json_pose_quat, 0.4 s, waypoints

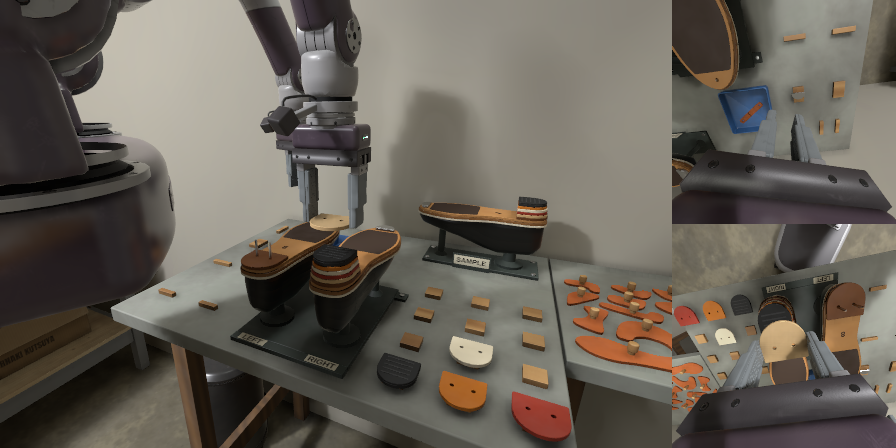R 358 -42 210, 0 0 -100, -53 85 -1, 61. L 462 276 189, -1 0 -100, -23 97 0, 24. Base. Camera 107 -452 359, 50 80 -32, 85 -53 -1
{"right": {"position": [0.358, -0.042, 0.210], "rotation": [0.001, -0.273, 0.962, -0.002], "gripper": 0.061}, "left": {"position": [0.462, 0.276, 0.189], "rotation": [0.003, 0.118, -0.993, 0.001], "gripper": 0.024}, "base": [0.000, 0.000, 0.000]}

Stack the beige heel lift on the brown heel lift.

{"right": {"position": [0.295, 0.028, 0.203], "rotation": [-0.002, -0.273, 0.962, 0.000], "gripper": 0.051}}
